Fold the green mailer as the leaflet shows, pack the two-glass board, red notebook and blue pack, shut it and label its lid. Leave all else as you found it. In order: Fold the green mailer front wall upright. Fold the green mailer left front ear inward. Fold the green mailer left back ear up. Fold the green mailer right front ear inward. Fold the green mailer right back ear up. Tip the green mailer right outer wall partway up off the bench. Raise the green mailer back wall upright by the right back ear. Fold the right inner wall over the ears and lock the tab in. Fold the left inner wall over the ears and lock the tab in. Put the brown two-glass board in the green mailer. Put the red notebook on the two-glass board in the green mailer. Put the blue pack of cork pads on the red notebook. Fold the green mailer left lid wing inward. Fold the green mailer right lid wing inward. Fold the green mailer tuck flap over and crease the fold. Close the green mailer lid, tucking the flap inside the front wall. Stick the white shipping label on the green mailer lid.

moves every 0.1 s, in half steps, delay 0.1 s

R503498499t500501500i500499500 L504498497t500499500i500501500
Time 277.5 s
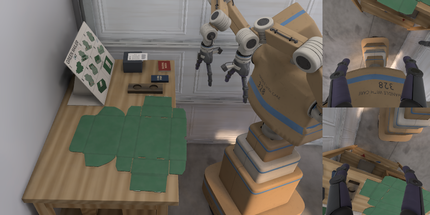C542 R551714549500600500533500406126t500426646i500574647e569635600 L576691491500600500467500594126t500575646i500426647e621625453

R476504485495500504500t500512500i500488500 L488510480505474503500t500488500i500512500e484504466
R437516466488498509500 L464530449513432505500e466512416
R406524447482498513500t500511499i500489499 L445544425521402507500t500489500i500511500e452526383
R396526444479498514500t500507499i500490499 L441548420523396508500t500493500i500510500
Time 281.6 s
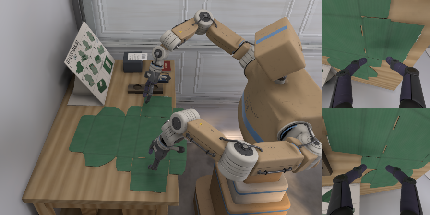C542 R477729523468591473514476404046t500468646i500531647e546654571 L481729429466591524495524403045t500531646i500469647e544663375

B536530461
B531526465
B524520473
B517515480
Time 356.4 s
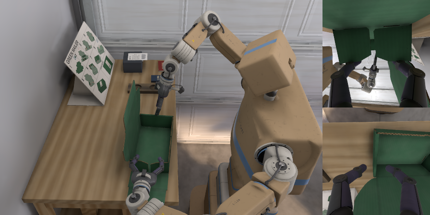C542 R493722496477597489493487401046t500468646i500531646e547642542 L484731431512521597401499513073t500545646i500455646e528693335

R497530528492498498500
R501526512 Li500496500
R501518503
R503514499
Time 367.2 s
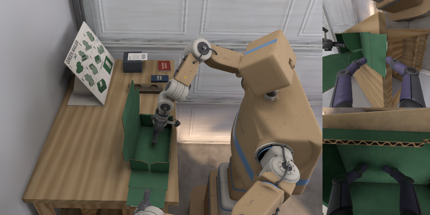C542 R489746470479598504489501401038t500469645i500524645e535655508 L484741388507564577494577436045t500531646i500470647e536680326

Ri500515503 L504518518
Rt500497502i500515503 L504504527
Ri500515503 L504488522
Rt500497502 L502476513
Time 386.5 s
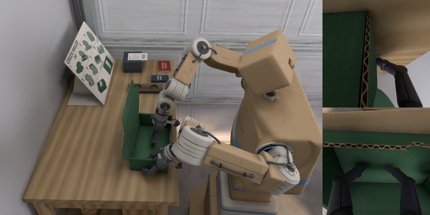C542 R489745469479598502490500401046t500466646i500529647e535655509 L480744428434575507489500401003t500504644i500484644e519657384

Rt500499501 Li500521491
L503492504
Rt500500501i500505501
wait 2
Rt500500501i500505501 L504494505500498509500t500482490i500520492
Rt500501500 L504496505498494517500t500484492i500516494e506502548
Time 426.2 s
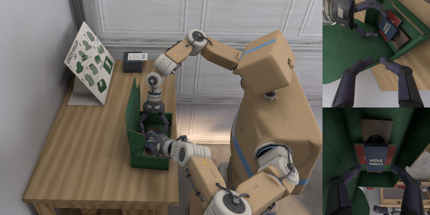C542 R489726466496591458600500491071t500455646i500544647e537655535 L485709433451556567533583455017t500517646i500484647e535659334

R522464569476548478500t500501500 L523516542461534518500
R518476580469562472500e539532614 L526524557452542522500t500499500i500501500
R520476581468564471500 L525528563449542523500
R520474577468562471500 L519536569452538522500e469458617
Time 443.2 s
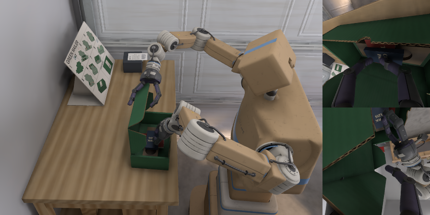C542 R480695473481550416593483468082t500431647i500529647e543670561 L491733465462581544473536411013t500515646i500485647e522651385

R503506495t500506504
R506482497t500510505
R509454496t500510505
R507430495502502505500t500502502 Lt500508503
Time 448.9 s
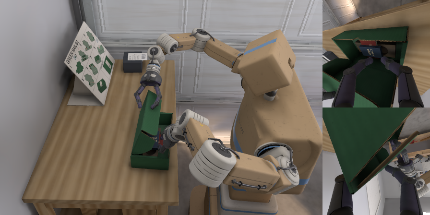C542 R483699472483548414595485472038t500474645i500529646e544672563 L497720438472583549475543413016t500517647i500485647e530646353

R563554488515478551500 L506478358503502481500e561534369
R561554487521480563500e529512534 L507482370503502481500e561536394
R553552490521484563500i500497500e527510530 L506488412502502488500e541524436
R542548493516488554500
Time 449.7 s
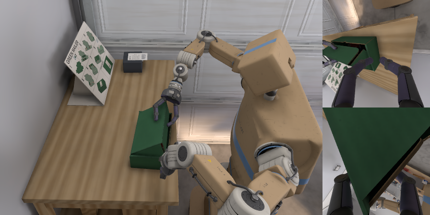C542 R500719469462546419584554492043t500470646i500530647e554682574 L498717413482584552479548415014t500516646i500485647e542652330

R511526501503500524500t500504499i500495499
Rt500508499i500491498
Rt500511498i500487497
Rt500510498
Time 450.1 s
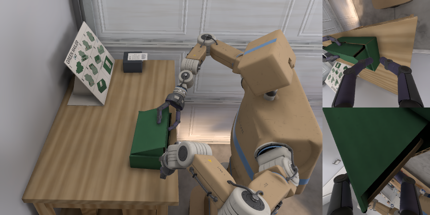C542 R501722469458542420577563492041t500471646i500529647e556686575 L498717413482584552479548415014t500516646i500485647e542652330

Rt500508498i500488497
Rt500505499i500492498
Rt500504499i500494498 L501498498
Rt500503499i500496499
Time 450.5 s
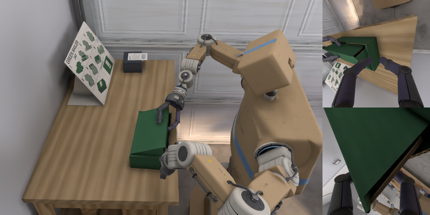C542 R501722469458542420577563492040t500471646i500528647e556686575 L498717413482584552479548415014t500516646i500485647e542652330

Rt500502499i500497499
Rt500502500i500497500
Rt500504499i500495499
Rt500507499i500491498
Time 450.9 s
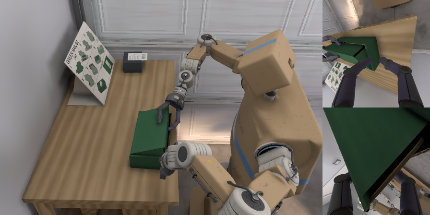C542 R501722469458542420578563492042t500470646i500529647e556686575 L498717413482584552479548415014t500516646i500485647e542652330

hold
hold
Rt500505499i500492498
R500498500501500494500t500504499i500493499
R500498500501502478500t500503499i500494499 L503498499
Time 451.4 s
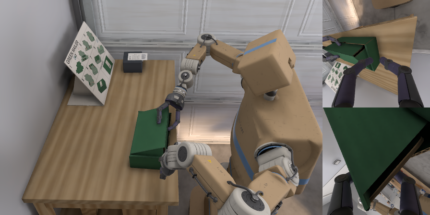C542 R501722469458543420578562492041t500471646i500529647e555685575 L498717413482584552479548415014t500516646i500485647e542652330

R500498500503504465500i500495499
R500498500503504461500
R500500500507504461500t500504499i500493498
R503504499511504463500i500494499
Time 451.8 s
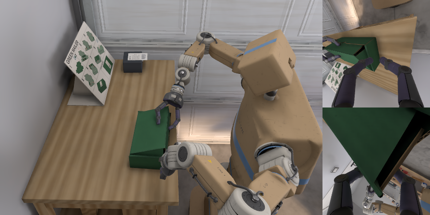C542 R501722469467553421590543491039t500472646i500527646e552680572 L498717413482584552479548415014t500516646i500485647e542652330

R505506498513506464500t500502500i500497499e473460465
R507508499515506463500t500500501i500499500
R507506499517504464500i500501500
R505506498517502464500
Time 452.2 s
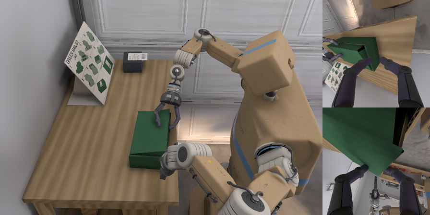C542 R501724469480567428598519491036t500473646i500525646e546672565 L498717413482584552479548415014t500516646i500485647e542653330

R504506497519502465500t500499500i500503501
R502506496522502467500
R502508496520500472500
R504510497514500483500
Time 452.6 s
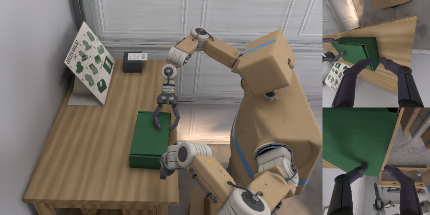C542 R502726469497579439600497491040t500471646i500527646e540666554 L498717412482584551479548415014t500516646i500485647e542653330

R504510500506500492500
hold
R504506502
hold
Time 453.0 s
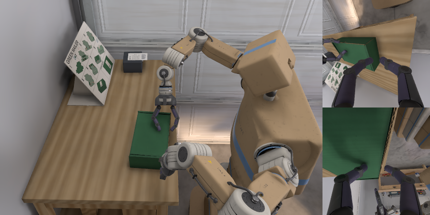C542 R502727469501581442599492490040t500471646i500528647e539665552 L498717412482584552479548415014t500516646i500485647e542653330

R504492509t500501500
R506466523
R505440532
R508430536
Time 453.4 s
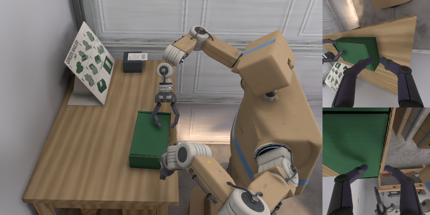C542 R502721473501582442599492490039t500472646i500528647e541663554 L498717412483584552479548415014t500516646i500485647e542653330

R507442529
R503470515
hold
hold
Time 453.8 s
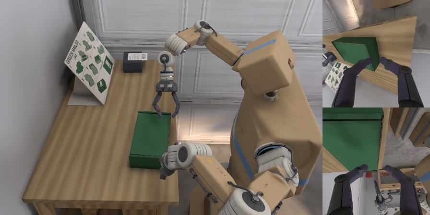C542 R503714477501582442599492490039t500472646i500528647e544659556 L498717412482584552479548415014t500516646i500485647e542653330

R503498499
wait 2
R504498502
hold
R504498502
R504498502
hold
R501498510502500501500t500505500i500495500 L496494503t500506500i500494500
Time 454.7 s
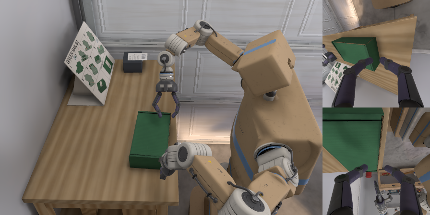C542 R503714477501582442599492490039t500472646i500528647e544659556 L498717412482584552479548415014t500516646i500485647e542653330

R498494554509504514500t500506499i500491498 L473482508495508509500t500518500i500482500
R493490601515508526500t500504500i500496500 L447470515490516519500
R493488628520510531500t500507498i500489497 L434462521489522526500
R493490632520510531500t500500501i500500501e569490562 L431460522489522526500
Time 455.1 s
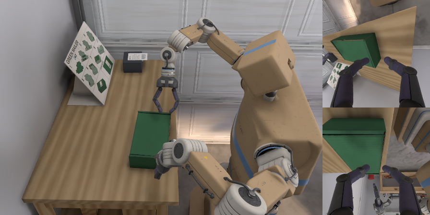C542 R501713490489585448599504487028t500477646i500522646e553657565 L491713414479585549469542415045t500532646i500470647e539649336

R491490631521510532500i500502501e573496559 L431462519489520526500
R492488630520510534500t500497501e571506554 L431462518488520527500
R492490630521510532500e568516550 L432462516488520527500
R490490629521510532500e567522545 L431462518488520527500
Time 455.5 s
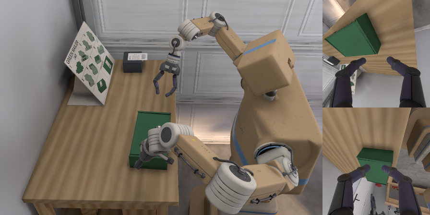C542 R499712518466586462594529482028t500477646i500522647e569658578 L476706418472584546449527418050t500534646i500467647e535644347

R490494629521510532500 L430464517487520525500
R491498627521510532500 L430462517487520525500
R491504622521510532500 L432462516489520526500
R489508621521510532500 L438464514489518526500
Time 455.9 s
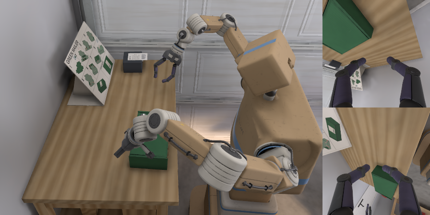C542 R496711545445580476583552482029t500477646i500522647e583667586 L460698422464583543434510426050t500534646i500467647e532641359

R489512617520510531500 L460478506493512517500
R490516615520510531500 L486490501
R491520613520510531500
R489524617520512531500
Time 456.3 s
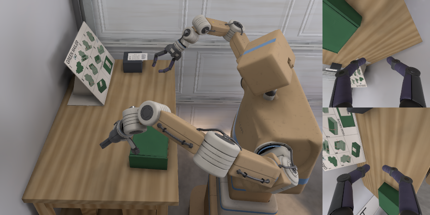C542 R493714571427568491569571485029t500477646i500522647e596680591 L453695424460581542428500431050t500534646i500467647e531641363

R490524615518510530500
R490526620520510531500
R489526617520510531500
R488526619519510533500 L504498497
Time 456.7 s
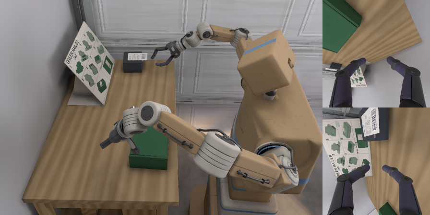C542 R490720596415552504552585492029t500477646i500522647e606687591 L453695424459581542428500430050t500534646i500467647e531641363

R489522617519510533500
R490520611518510530500
R494512570512506520500
R498502521506502510500
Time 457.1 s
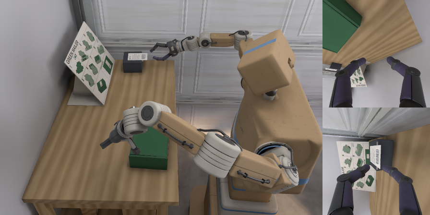C542 R487725620407533515533594500029t500477646i500522647e605688591 L453695424459581542428500430050t500534646i500467647e531641363

hold
hold
hold
hold
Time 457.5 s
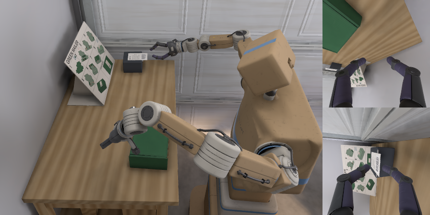C542 R487725620406530516531595501029t500477646i500522647e605688591 L453695424459581542428500430050t500534646i500467647e531641363

R500494496 L502498496
R498494495
hold
hold
hold
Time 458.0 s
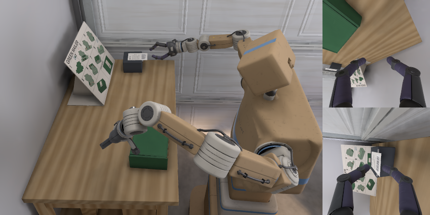C542 R486725620406530516531595501029t500477646i500522647e605688591 L453695424459581542428500430050t500534646i500467647e531641363

R495510493
R485522490
R478522490
R476510494
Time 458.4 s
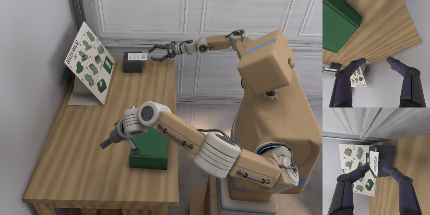C542 R483729619406530516531595501029t500477646i500522647e601688591 L453695424459581542428500430050t500534646i500467647e531641363

R475504496
R474500497 L504498497
R486498497
R495496497
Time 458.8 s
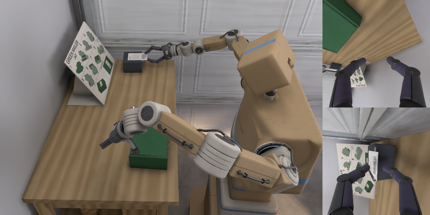C542 R479730619406530515531595501029t500477646i500522647e595687591 L453695424459581542428500430050t500534646i500467647e531641362

hold
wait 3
Rt500505500i500495500
hold
Rt500505500i500495500
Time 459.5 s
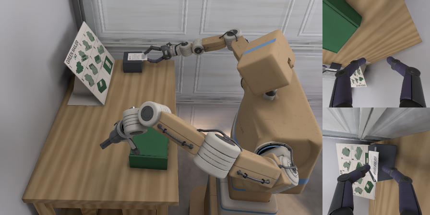C542 R478730619406530516531595501023t500480646i500519647e595687591 L453695424459581542428500430050t500534646i500467647e531641362

Rt500505500i500495500
Rt500505500i500495500
Rt500505500i500495500
Rt500505500i500495500
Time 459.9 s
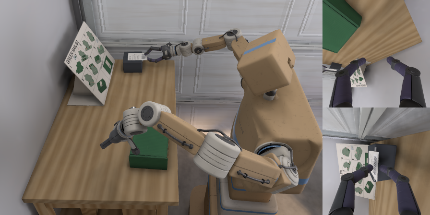C542 R478730619406530516531595501012t500486646i500514647e595687591 L453695424459581542428500430050t500534646i500467647e531641362

Rt500505500i500495500
Rt500505500i500495500
Rt500505500i500495500
Rt500505500i500494500
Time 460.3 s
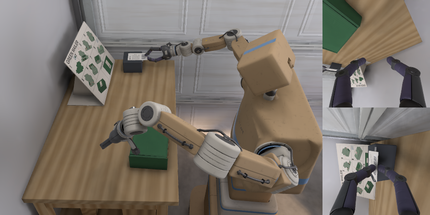C542 R478730619406530516531595501000t500492646i500509647e595687591 L453695424459581542428500430050t500534646i500467647e531641362

Rt500505498i500492497
Rt500512493i500480489
Rt500520488i500470480
R504490497t500521487i500469479
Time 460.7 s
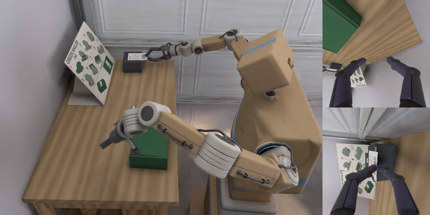C542 R478730619406530516531595501000t500494645i500506646e595687591 L453695424459581542428500430050t500534646i500467647e531641362

R506478497500500504500t500521488
R510464499500500509500i500469480
R515450497499500511500
R517440493501500510500
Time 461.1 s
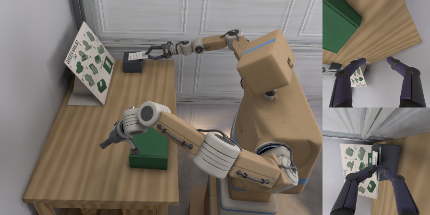C542 R480724619405526516526596500000t500495645i500506646e598687591 L453695424459581542428500430050t500534646i500467647e531641362

R516438483501500510500
R505446453
R492464409499498502500
R483478375499496497500 L502498496
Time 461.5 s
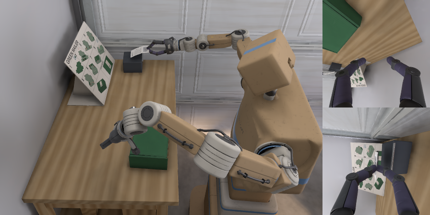C542 R480714610404522516522598501000t500495645i500506646e603687591 L453695424459581542428500430050t500534646i500467647e531641362

R481486363500496496500
R480486360501496494500
R480488364501496494500
R480488364500496496500e434476496 Le497500505
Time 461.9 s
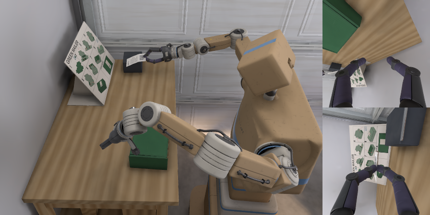C542 R476712581404526513526597501000t500495645i500506646e597686591 L453695423459581542428500430050t500534646i500467647e531641363

R479488366500496496500e419468490
R479484366500496496500
R479488362501496494500
R481488367501496494500
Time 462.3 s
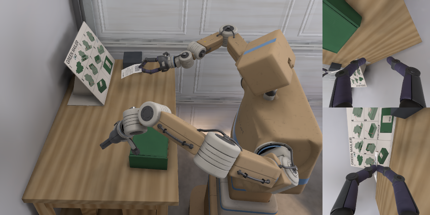C542 R472711554405529511529596502000t500495645i500506646e580679588 L453695423459581542428500430050t500534646i500467647e531641363

R481490370501496494500e377444438
R481490374500496496500e375438419
R483490380500498496500
R483492384500498496500
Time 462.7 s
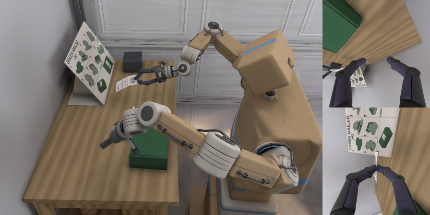C542 R467709528405532508532595504000t500495645i500506646e556667573 L453695423459581542428500430050t500534646i500467647e531640363

R484492382500498496500
R483494384501498494500e420464371
R485494385501498494500e441452364
R486492383501498494500e459450360
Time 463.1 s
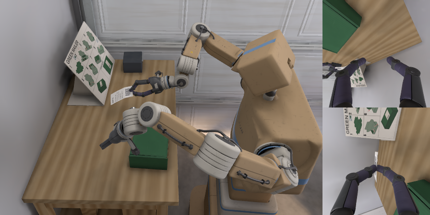C542 R463709504406535506535593505000t500495645i500506646e539658547 L453695423459581542428500430050t500534646i500467647e531640363

R486492383e474462370
R486494383500498496500e486472374
R485494385498498495500e493488387
R486492383500496496500
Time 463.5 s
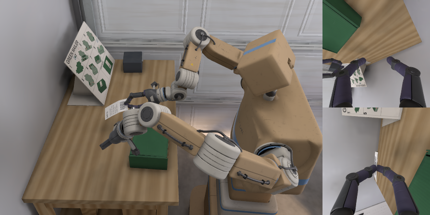C542 R459708480408538505538592506000t500495645i500506646e536652520 L453695423460581542428500430050t500534646i500467647e531640363

R486492386500496496500
R491494411
R497496455
R502498492500498500500
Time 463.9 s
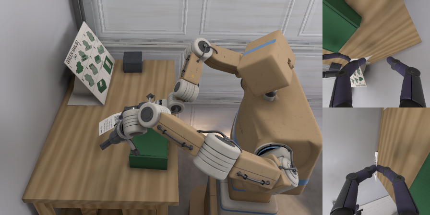C542 R457707462408540504540591506000t500495645i500506646e536655505 L453695423459581542428501430050t500534646i500467647e531640363

hold
hold
R502496501 B497502497
B489509488
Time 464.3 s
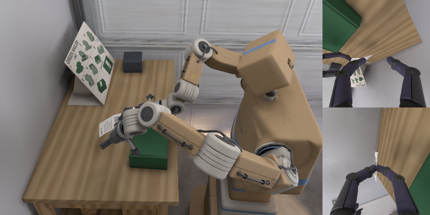C542 R457707462409540504540591507000t500495645i500506646e536655505 L453695423460581542428501431050t500534646i500467647e531640362

B477518476
B466527464
B457534455
B453537451
